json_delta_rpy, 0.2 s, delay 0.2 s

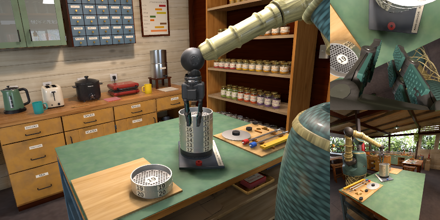R 581 34 226, 1 0 -100, -71 -71 -1, 24. Camera -139 583 529, 83 -49 -27, -52 -85 -6

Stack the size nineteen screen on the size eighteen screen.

{"arm": {"position": {"x": -12.7, "y": 38.1, "z": -27.5}}}
